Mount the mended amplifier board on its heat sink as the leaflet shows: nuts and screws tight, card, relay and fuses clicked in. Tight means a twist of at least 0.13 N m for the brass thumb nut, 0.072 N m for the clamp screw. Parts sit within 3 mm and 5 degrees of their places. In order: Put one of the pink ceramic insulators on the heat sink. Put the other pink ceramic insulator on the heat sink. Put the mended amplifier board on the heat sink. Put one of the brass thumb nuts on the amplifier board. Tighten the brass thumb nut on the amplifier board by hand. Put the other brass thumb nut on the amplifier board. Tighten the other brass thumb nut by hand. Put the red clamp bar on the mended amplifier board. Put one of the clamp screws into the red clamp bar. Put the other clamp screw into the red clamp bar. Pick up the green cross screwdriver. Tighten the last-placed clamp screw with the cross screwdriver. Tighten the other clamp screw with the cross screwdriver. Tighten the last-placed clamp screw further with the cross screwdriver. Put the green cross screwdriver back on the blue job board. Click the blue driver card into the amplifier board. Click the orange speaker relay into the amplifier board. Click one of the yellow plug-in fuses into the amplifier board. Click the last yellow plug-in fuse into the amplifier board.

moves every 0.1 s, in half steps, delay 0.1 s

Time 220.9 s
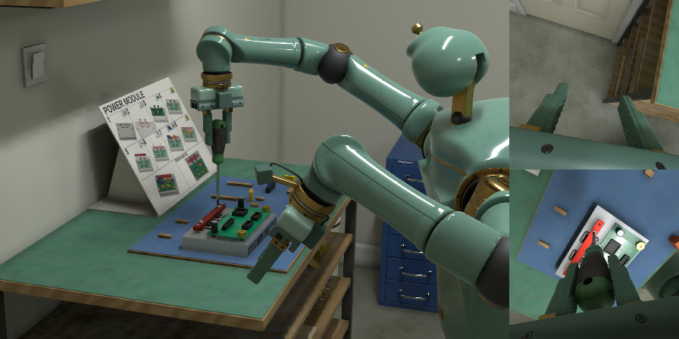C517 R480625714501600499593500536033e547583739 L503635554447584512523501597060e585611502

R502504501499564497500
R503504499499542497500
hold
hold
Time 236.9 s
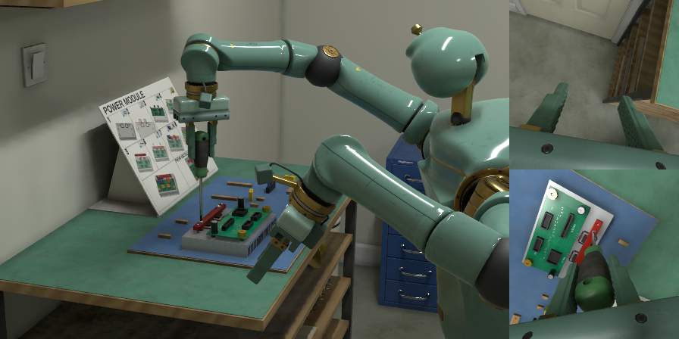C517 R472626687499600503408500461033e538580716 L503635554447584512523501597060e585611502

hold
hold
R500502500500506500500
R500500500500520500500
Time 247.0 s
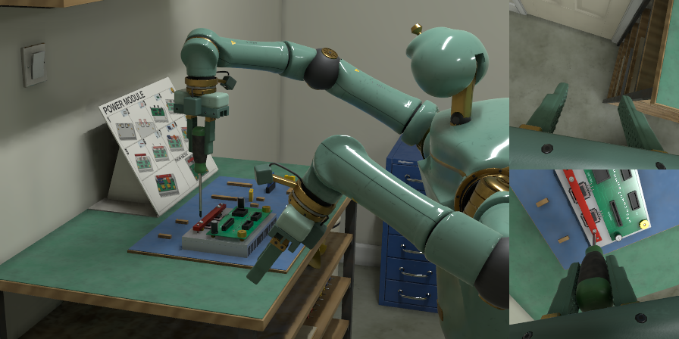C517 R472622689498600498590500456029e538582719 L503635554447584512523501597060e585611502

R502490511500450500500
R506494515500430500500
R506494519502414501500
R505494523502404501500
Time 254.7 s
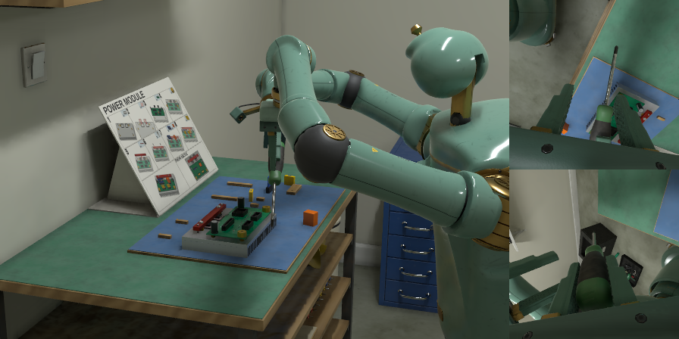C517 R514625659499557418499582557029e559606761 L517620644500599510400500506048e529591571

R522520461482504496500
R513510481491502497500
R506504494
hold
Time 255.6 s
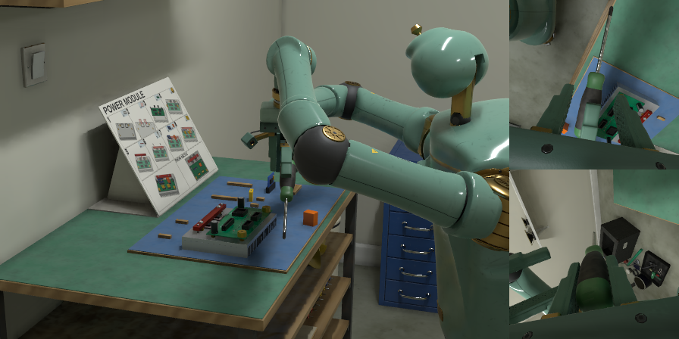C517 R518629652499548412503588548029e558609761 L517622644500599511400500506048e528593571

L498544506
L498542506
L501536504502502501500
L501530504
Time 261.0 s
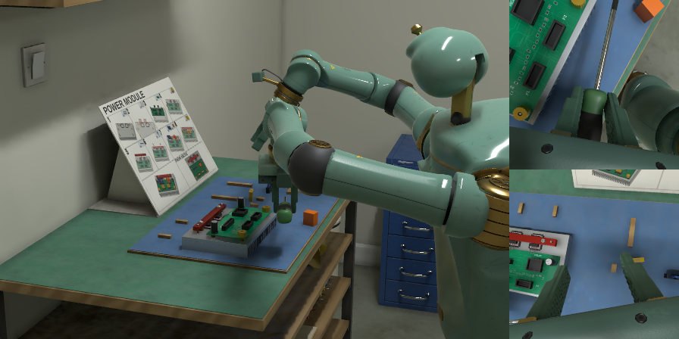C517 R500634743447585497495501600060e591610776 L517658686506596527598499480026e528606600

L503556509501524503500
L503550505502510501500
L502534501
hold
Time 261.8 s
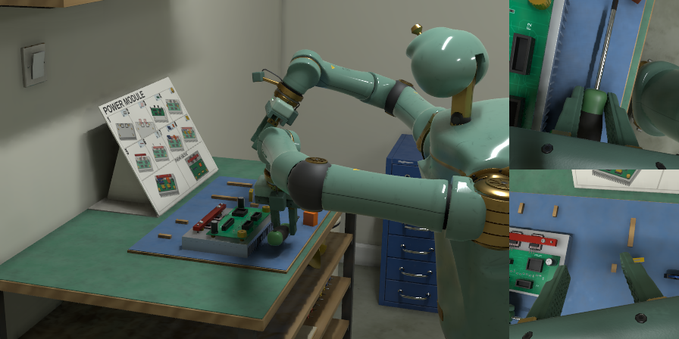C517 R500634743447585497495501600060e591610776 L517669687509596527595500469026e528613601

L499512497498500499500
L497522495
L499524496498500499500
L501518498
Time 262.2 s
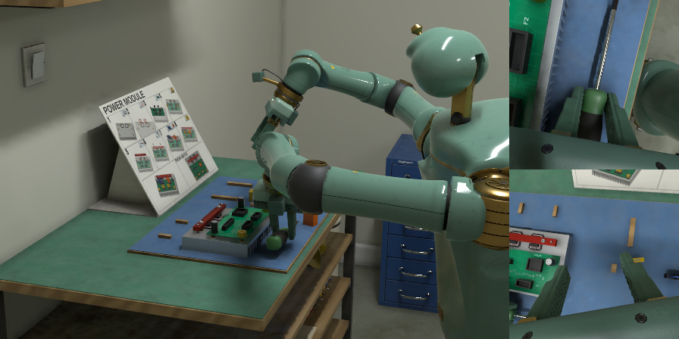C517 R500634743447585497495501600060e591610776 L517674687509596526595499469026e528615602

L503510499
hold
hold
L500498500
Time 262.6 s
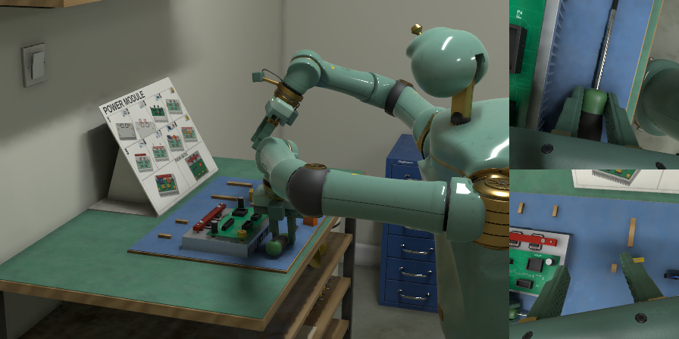C517 R500634743447585497495501600060e591610776 L517674686509596526595499469026e527616602

hold
R501500503502502501506 L502498501500500500520
R504506514502504501500
R509514528500506500500 L501496498
R514526551499512502500 L501482498
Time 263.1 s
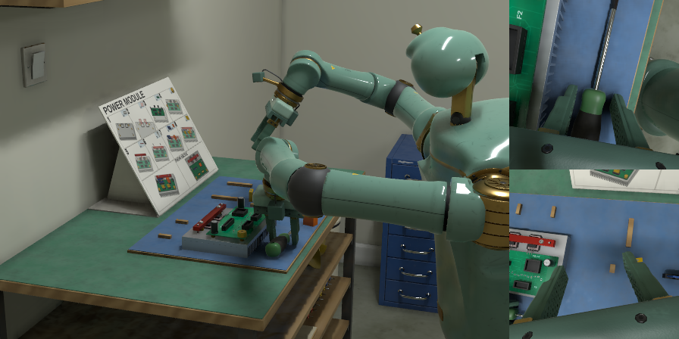C517 R501635745447585498497500600066e593611776 L517674687509596526595499469046e528616602

R519534570499518502500 L501464496
R521540583500520500500 L500452481502494501500
R521544587500522500500 L496448461504486501500
R523546590502524501500 L492456430503474503500
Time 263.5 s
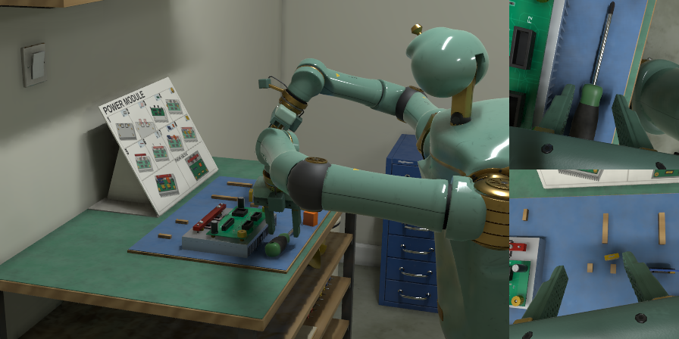C517 R504643760446584504509501600066e602616777 L517667684508596527596500472046e526610596

R525544589502522501500 L491466408505466504514
R524542584502520501500 L490474398508462503500
R521538575502520501500e524524498 L489476395506462502500e496496431
R514536551500514500500 L488476392505462504500e510496387
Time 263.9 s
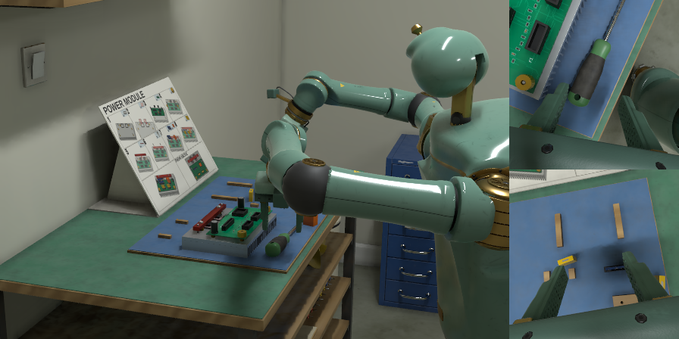C517 R509653778447584513525500597066e609620777 L515660665498595532600503497060e525608573

R506530525500506500500 L488476391507462504500
R504518508 L488476391507462504500
L490478393506462502500
L490476393506462502500
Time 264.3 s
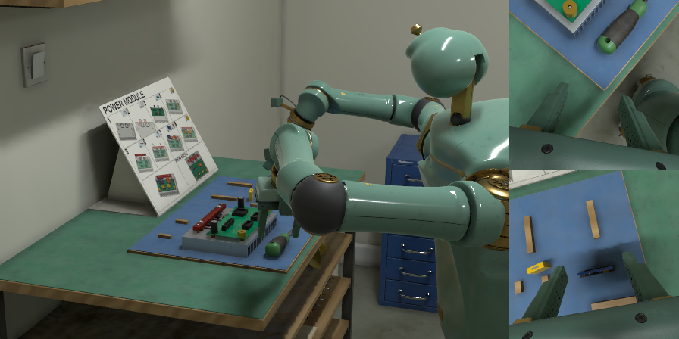C517 R510658783448584516529500596066e611622777 L512655643486593535597506524060e530607549

L488476392505462504500
L490476393505462504500
L488476391505462504500
L490476391506462502500
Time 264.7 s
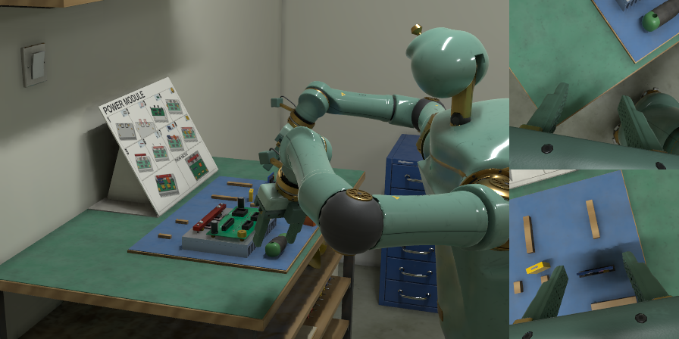C517 R510658783448584516529500596066e610622777 L509649617472590533584507553060e542606529

L490476393506462502500
L488476391505462504500
L489476389505462504500
L488476391505462504500
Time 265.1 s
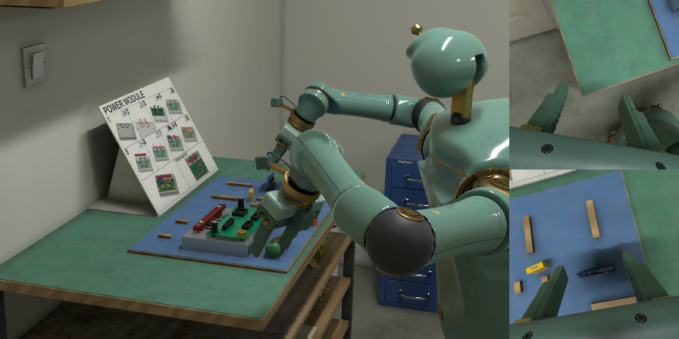C517 R510658783448584516529500596066e610622777 L507644597463588529569506572060e558608514

L490476391505462504500
L490476391505462504500
L490476391505462504500
L491478396505464504500
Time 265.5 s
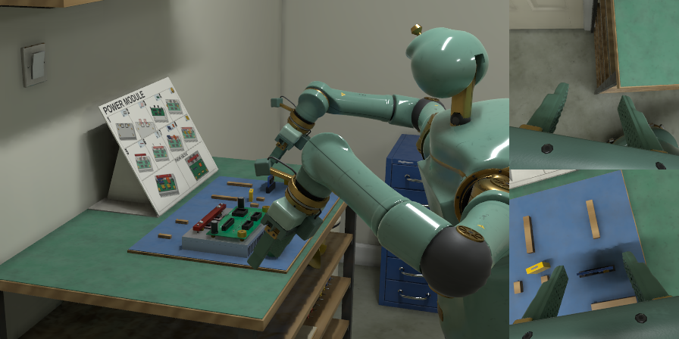C517 R510658783448584516529500596066e610622777 L505639574453586521547503588060e574610505

L491478402506466502500
L494482424504472501500
L495488446501480503500
L497494472
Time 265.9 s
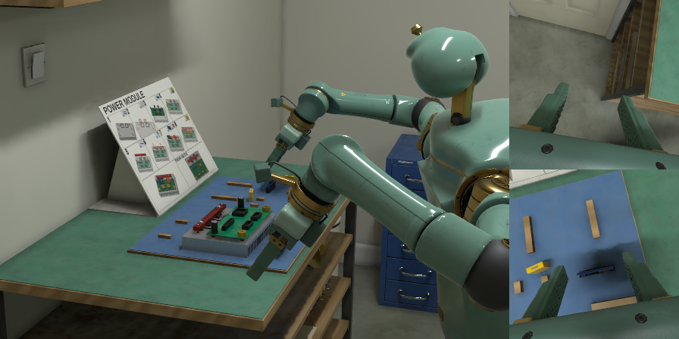C517 R510658783448584516529500596066e610622777 L503635555447584513525501597060e583612502

L499498489500496500500
hold
hold
R498510499
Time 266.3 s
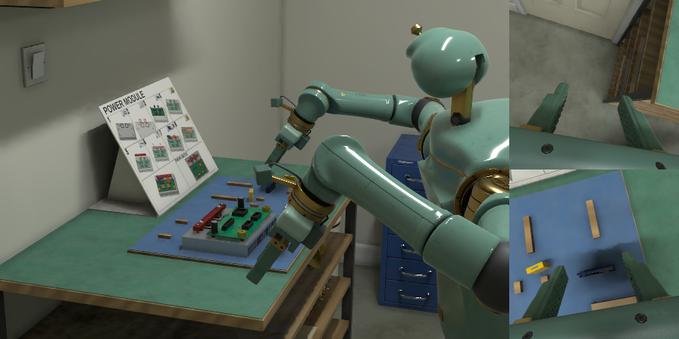C517 R510658783448584516529500596066e610622777 L503635554447584512523501597060e584612502

R497522497
R499526497
R501524498
R500524500
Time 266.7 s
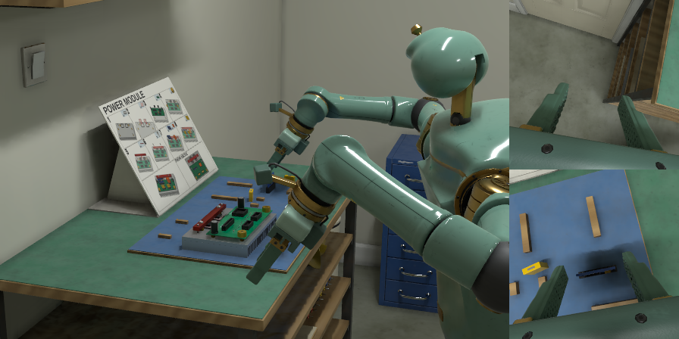C517 R509662783448584516529500596066e610622777 L503635554447584512523501597060e584612502

R500522500
R502512501
hold
hold
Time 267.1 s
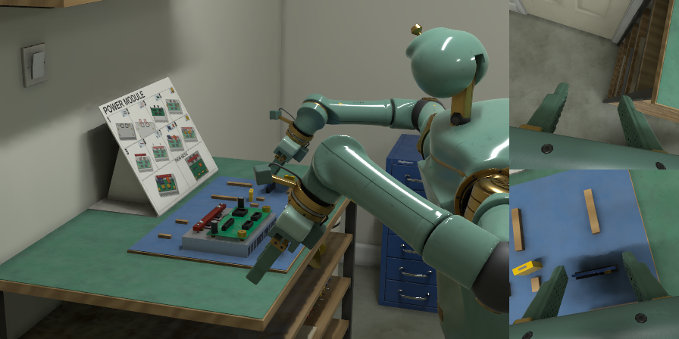C517 R509666783448584516529500596066e611622777 L503635554447584512523501597060e584612502

R500500500499500502474
hold
R501498498500500500500
hold
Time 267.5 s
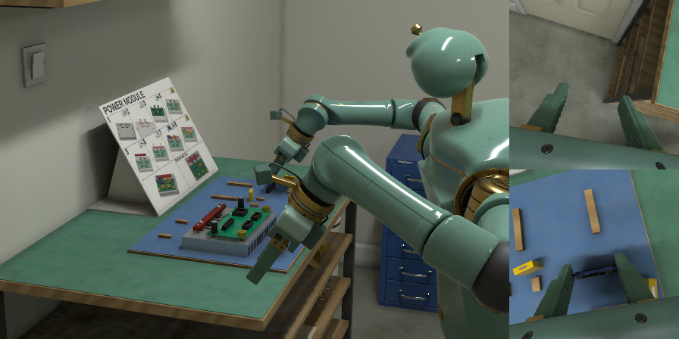C517 R509666783447584515529501596049e611622777 L503635554447584512523501597060e584612502

hold
hold
R502482501
R501464498
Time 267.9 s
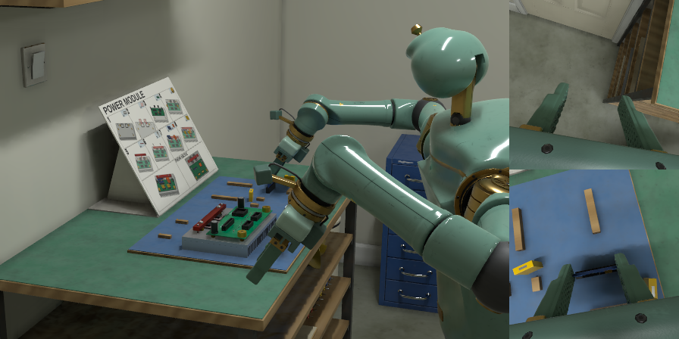C517 R509665783448584515529500596049e611622777 L503635554447584512523501597060e584612502

R499446491
R495440477
R489448452
R482462427
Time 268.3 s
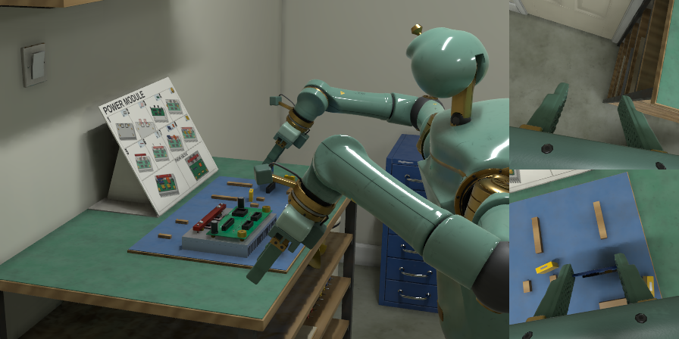C517 R508654778448584516529500596049e608620777 L503635554447584512523501597060e584612502

R476476409
R474486401499500502500
R475492399
R475492399e437472494
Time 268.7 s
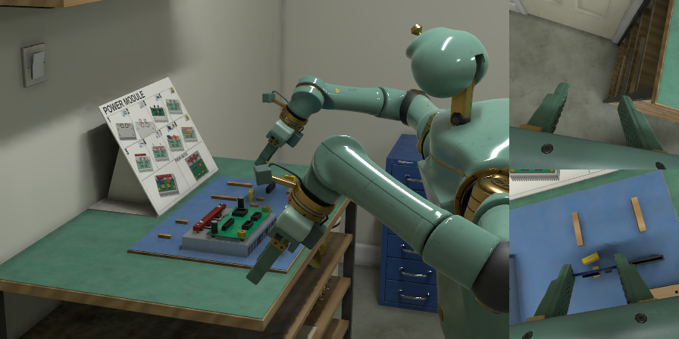C517 R502650755447583516530500596049e598616777 L503635554447584512523501597060e584612502

R475492399500500500500e430464489
R476490397e424462483
R475492399e420464475
R475492399e418464468
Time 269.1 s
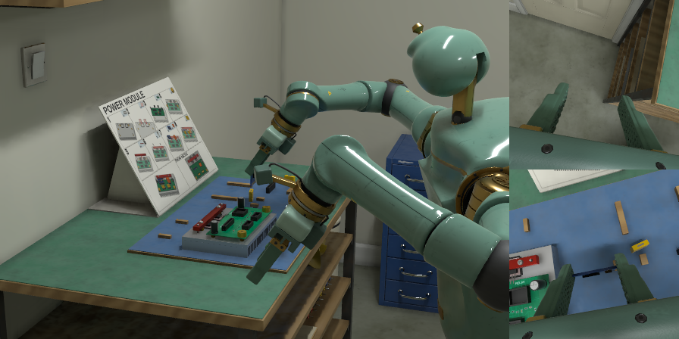C517 R497649733447583517530499595049e582608773 L503635554447584512523501597060e584612502

R475490399499500502500e418464462
R477490399
R477492399
R476494397
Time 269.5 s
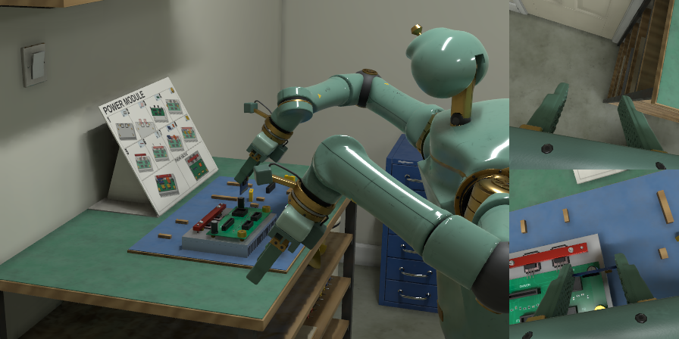C517 R492647715447583517530499595049e564601764 L503635554447584512523501597060e584612502

R476492397
R476492401
R480500409
R484512423
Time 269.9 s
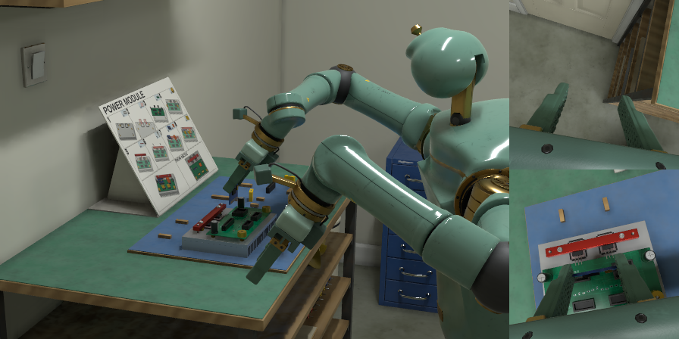C517 R487646694447583518530499595049e548597749 L503635554447584512523501597060e584612502

R489522452499500502500
R496528480
R499520496
hold
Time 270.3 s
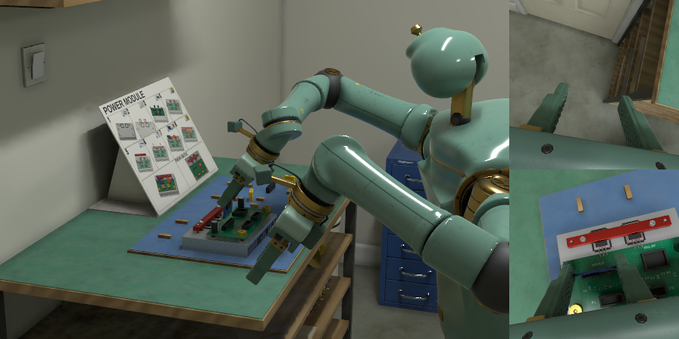C517 R485651687446582517530500595049e544599744 L503635554447584512523501597060e584612502

R502500501
hold
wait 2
R502506501501500498500
R501512503
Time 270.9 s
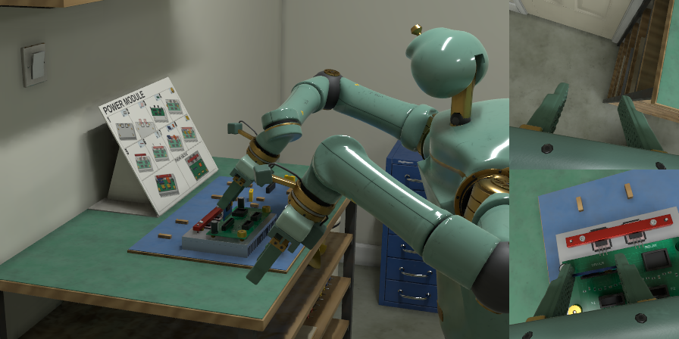C517 R486652687446583517530500595049e543599744 L503635554447584512523501597060e584612502

R501514503
R500510500
R500506500 L502498501
hold
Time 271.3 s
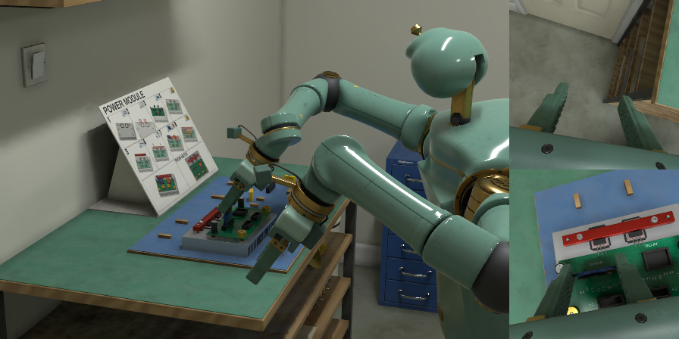C517 R486654687447583517530499595049e543600744 L503635554447584512523501597060e584612502

hold
hold
R500506500e501494498
R500512500
R499516502
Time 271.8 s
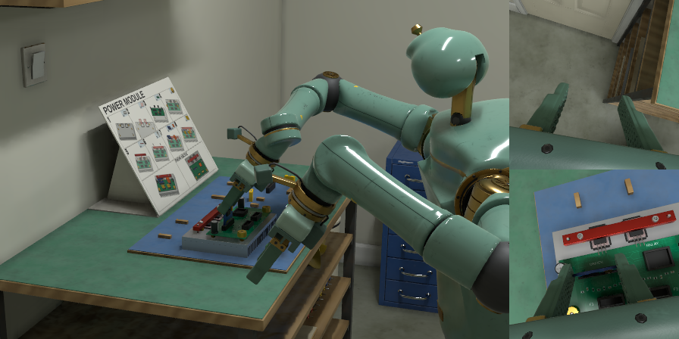C517 R486655687447583517530499595049e543600744 L503635554447584512523501597060e584612502

R501514503
hold
hold
R499508502
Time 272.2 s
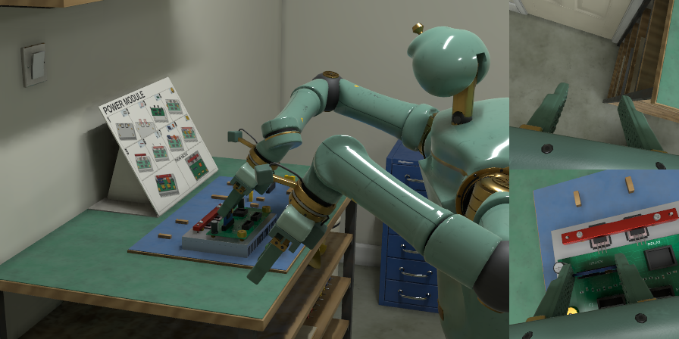C517 R486656687446583517530500595049e543600744 L503635554447584512523501597060e584612502

R499504502
R499500502
R501496503
R501494503
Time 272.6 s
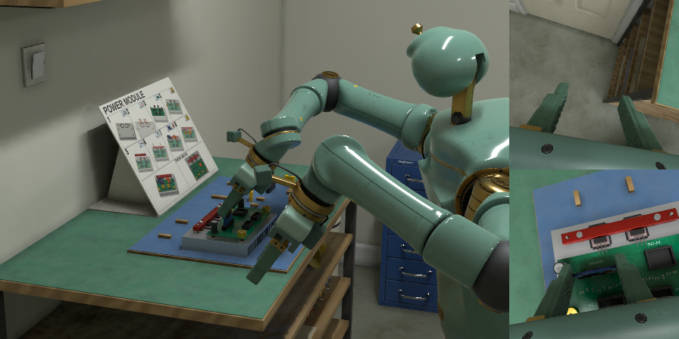C517 R486656687447583517530499595049e543600744 L503635554447584512523501597060e584612502

hold
hold
R501494503499500502510
R501494503499500502506
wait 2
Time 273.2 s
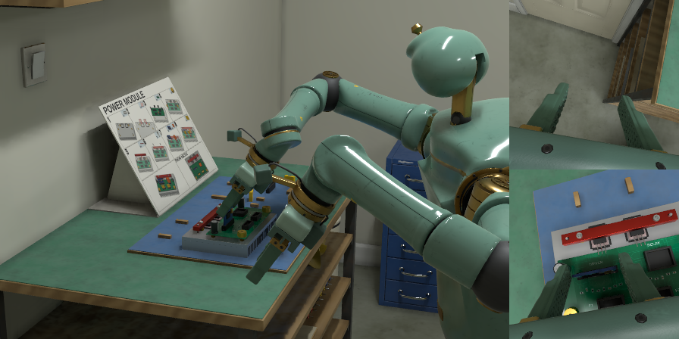C517 R486655688447583517530500595055e544600744 L503635554447584512523501597060e584612502

R501490498
R503472499
R516464510501488498500
R542474527501466498500
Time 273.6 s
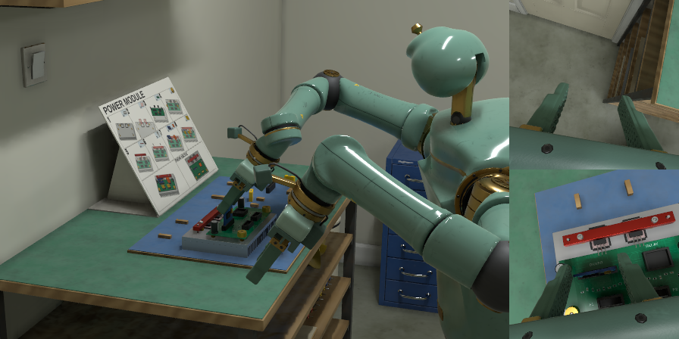C517 R486652688446583517529500596055e545598746 L503635554447584512523501597060e584612502

R566492543501446496489
R581508555501436496500
R588516557501432496500
R592520558500430494500
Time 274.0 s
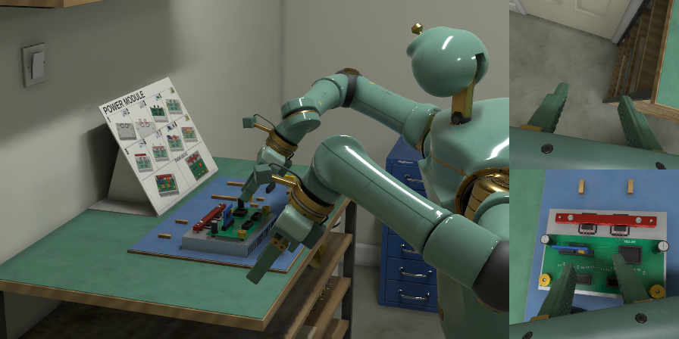C517 R503652698447584493484499599044e567604766 L503635554447584512523501597060e584612502

R594520559500428494500
R595520557502428494500
R593518557501430496500
R593518557499432496500
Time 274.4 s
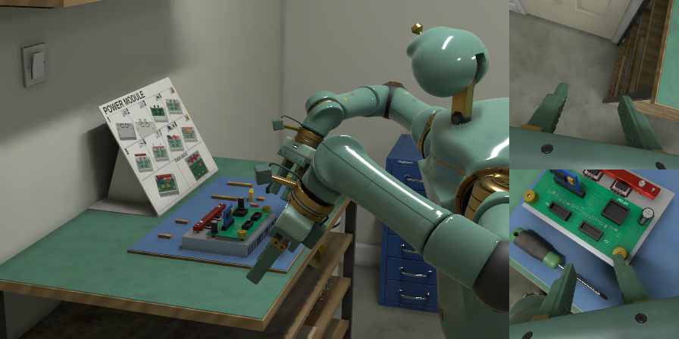C517 R520655709458586471442499581044e597615777 L503635554447584512523501597060e584612502

R576522544499446496500
R547528529499466496500
R523524514501482496500e520512496
R509514505e505510497
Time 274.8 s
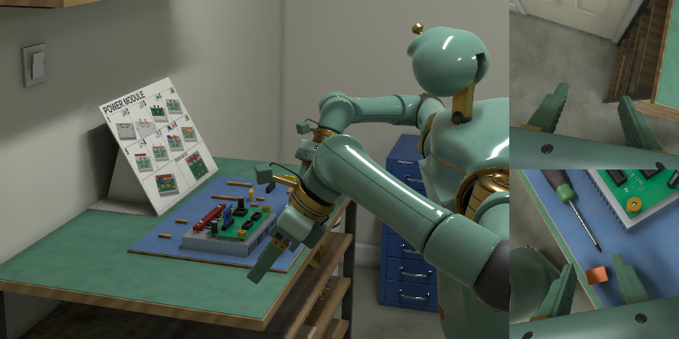C517 R533660717472586458418501558044e610620777 L503635554447584512523501597060e584612502

R504504501
hold
hold
R501512498500498500500
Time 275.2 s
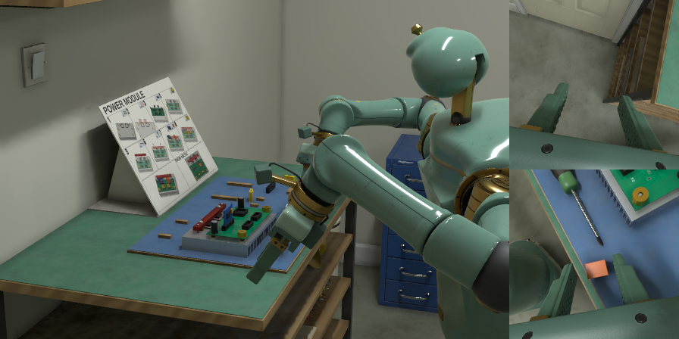C517 R534661717473587459417501556044e610621777 L503635554447584512523501597060e584612502

R501524498
R501530498500498500500
R503528499
R502526501
